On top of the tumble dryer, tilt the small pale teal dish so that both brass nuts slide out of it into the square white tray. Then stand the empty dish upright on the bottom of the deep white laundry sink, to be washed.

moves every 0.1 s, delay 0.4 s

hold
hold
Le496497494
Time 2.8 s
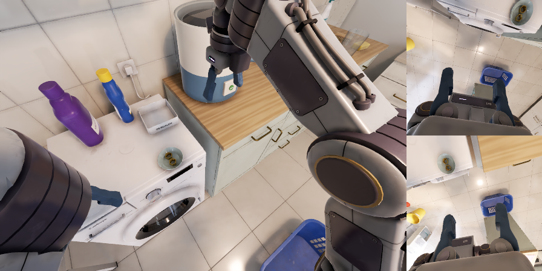C553 R509560324500600500582500557072e539536267 L452570260500600500582500557072e471532203

Le494495490
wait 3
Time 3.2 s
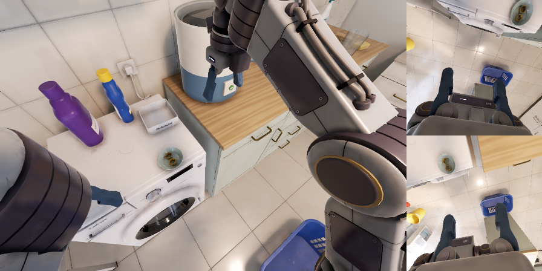C553 R509560324500600500582500557072e539536267 L452570260500600500582500557072e471532203

hold
hold
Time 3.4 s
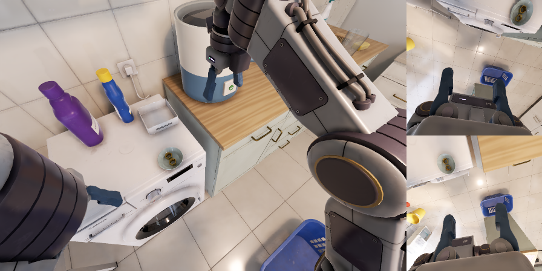C553 R509560324500600500582500557072e539536267 L452570260500600500582500557072e470531202

B504502504
B514508516
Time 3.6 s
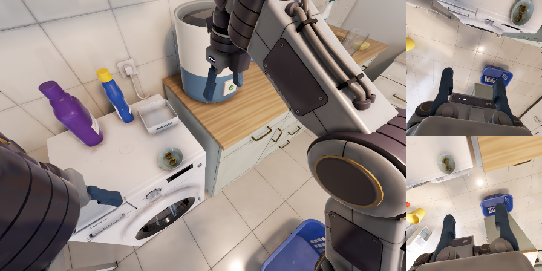C553 R509560324500600500582500557072e539536267 L452570260500600500582500557072e469530201

B527515531
B539522543
B547527552
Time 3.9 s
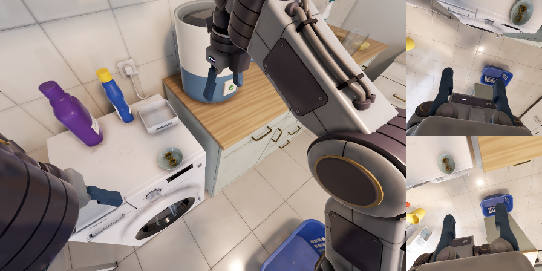C553 R509560324500600500582500557072e539536267 L452570260500600500582500557072e469530201

B550529556
B548528554
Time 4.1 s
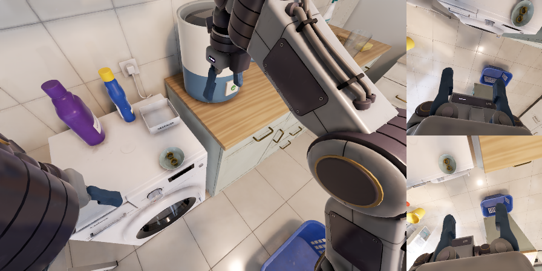C556 R509561325500600500582500558072e540537269 L454571260500600500581500558072e471531201

B542524547
B533518537
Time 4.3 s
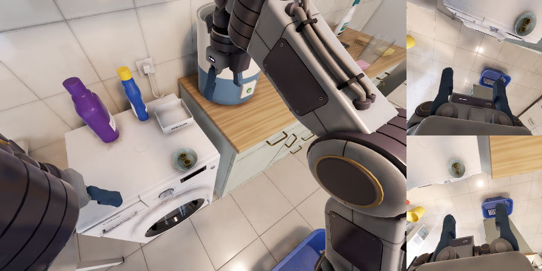C554 R506560327500600500581500558072e537536271 L451570262500600500581500558072e468530203

B520511523
hold
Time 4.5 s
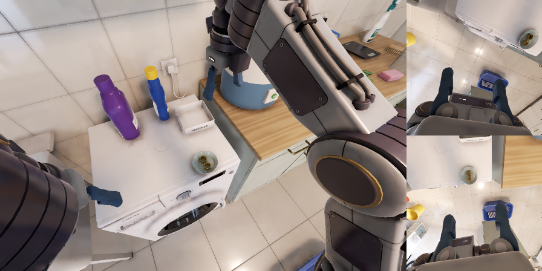C554 R506560325500600500581500558072e538535269 L451569260500600500581500558072e469530201

hold
hold
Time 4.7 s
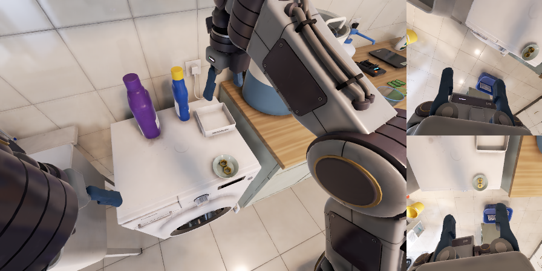C554 R503559325500600500581500558072e535535269 L448568260500600500581500558072e466529201

hold
hold
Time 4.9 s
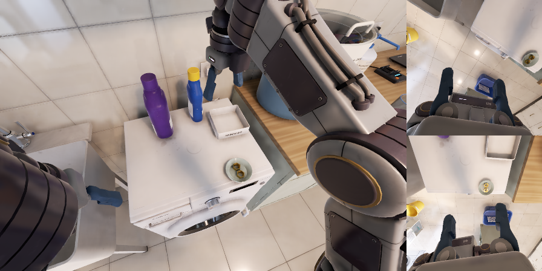C554 R510560325500600500583500556072e541536268 L453570261500600500583500556072e470531202

hold
R504507500499501501500
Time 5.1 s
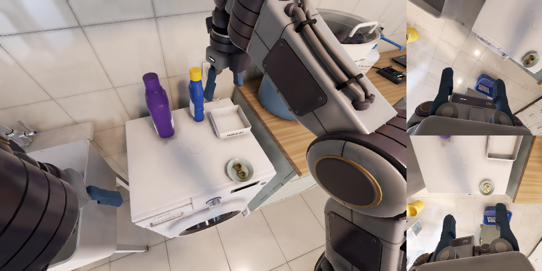C554 R512560324500600500583500556072e542536267 L455570261500600500583500556072e471531202

R508515500499501503492
R516529500497503506500
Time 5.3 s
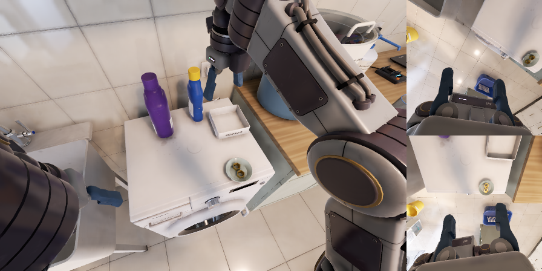C554 R511560325500600500583500556072e541536268 L455570261500600500583500556072e471531202

R522540500496504508487
R527548500495505509500
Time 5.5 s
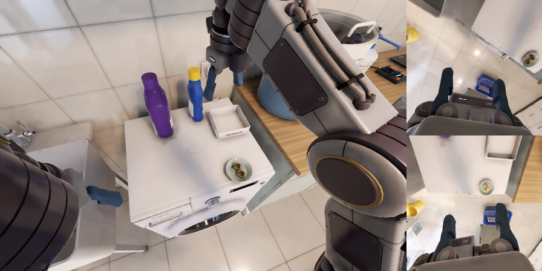C554 R512560324500600500583500556072e541536268 L455570261500600500583500556072e471531202

R528552499495505510494
R529554499495505510500
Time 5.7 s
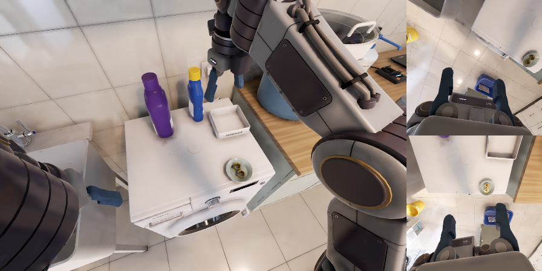C554 R513562325499600499583501555071e543535267 L455570261500600500583500556072e471531202

R529554499495505511492
R530554499495505511500
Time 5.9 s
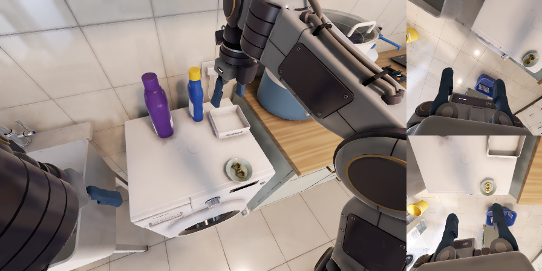C554 R516569325494600497584506553058e548533266 L455570261500600500583500556072e471531202

R530554499495505511492
R530554500495505510500
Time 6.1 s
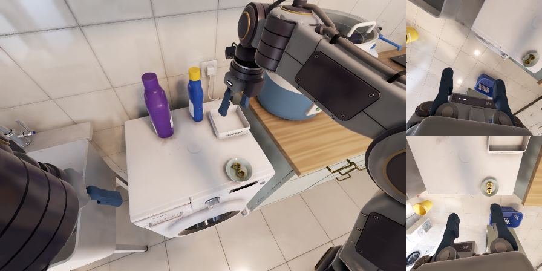C554 R521577325488599494585513551054e556532266 L455570261500600500583500556072e471531202

R529554500495505510492
R529554500494505510500
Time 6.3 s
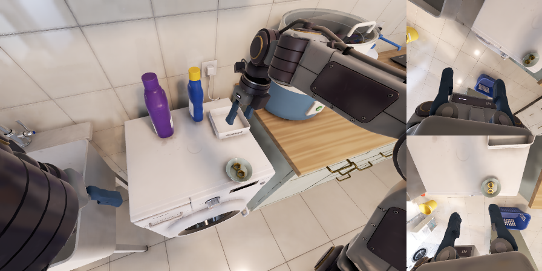C554 R526587325482598492586520548048e564532267 L455570261500600500583500556072e471531202

R530554500494505511492
R530554500495506511500
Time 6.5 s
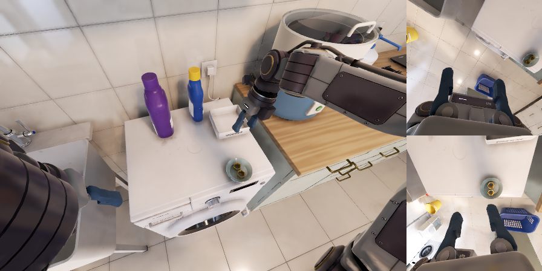C554 R531596324475596490586527544042e571534270 L455570261500600500583500556072e471531202

R530554500495506511492
R529553500495505510500
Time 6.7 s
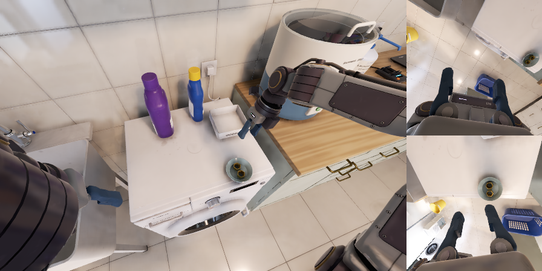C554 R536606325469594488585533541036e578537272 L455570261500600500583500556072e471531202

R527550500495505509496
R522540500496504507500
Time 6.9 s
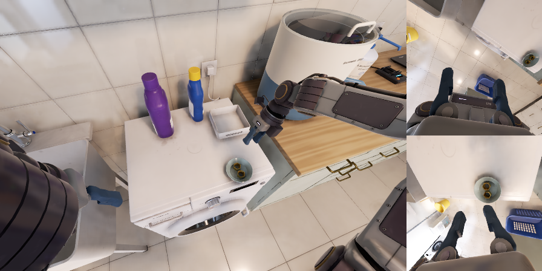C554 R541615325462591485584540537030e583542275 L455570261500600500583500556072e471531202

R517529500498503505500
R509516500499502503500
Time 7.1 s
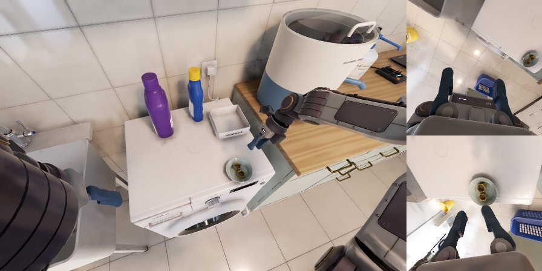C554 R546624324456588484582547533024e589547278 L455570261500600500583500556072e471531202

R505508500
hold
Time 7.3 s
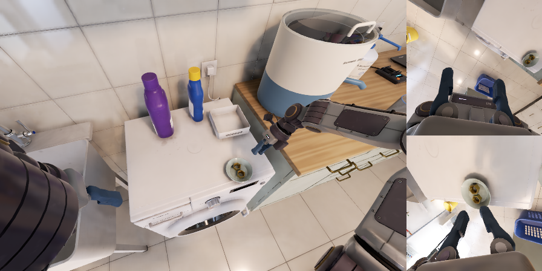C554 R551633324450585482580553529020e593553281 L455570261500600500583500556072e471531202

hold
hold
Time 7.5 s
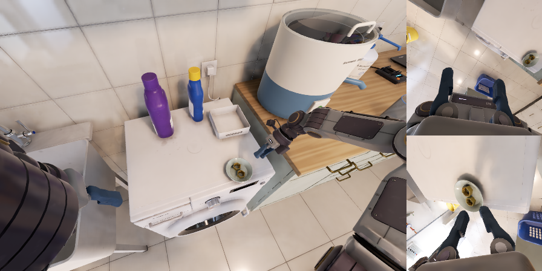C554 R554639324447583482578556526020e596557282 L455570261500600500583500556072e471531202

R498503500
R495508499
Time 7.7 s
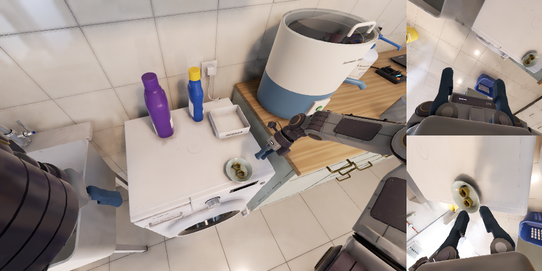C554 R555641324445582482578557525020e597558282 L455570261500600500583500556072e471531202

R492516497
R490523496
R489526495
